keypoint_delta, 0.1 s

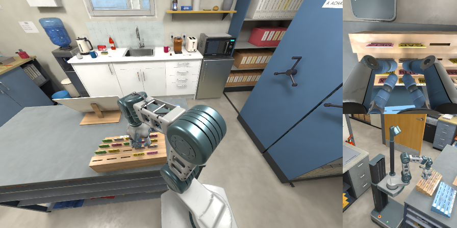R -153 539 339, 0 100 1, -80 -1 61, 21, tips 0 -20 157, 20 0 157, 0 20 157, -20 0 157. Base. Camera 704, 0 70 71, 100 0 0

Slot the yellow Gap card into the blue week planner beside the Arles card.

R483504465503500496496501501t500500500i500500500m500500500r500500500 B500500500
